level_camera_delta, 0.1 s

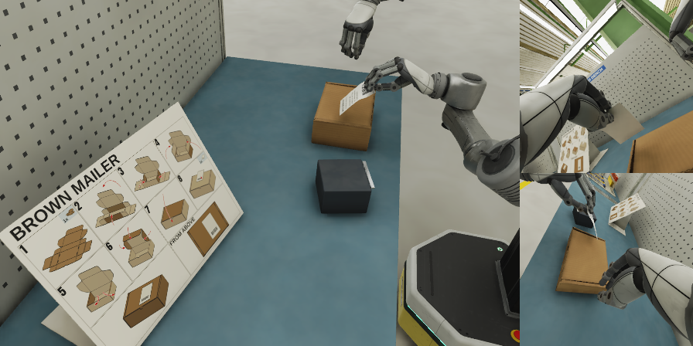R 304 517 1226, 0 100 1, -66 1 -76, 11, tips 16 37 134, 25 64 135, 6 64 135, -11 65 131. L 293 501 972, -84 52 14, 52 85 -10, 0, tips 18 -47 133, 25 -59 135, 6 -58 135, -12 -56 130. Base. Camera 1540, 0 63 77, 100 0 0

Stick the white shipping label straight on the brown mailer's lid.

R500500500500500500501t500500500i500501500m500500500r500500500 L493499553500506500500t497486494i498511495m499506497r500500500 B500500500
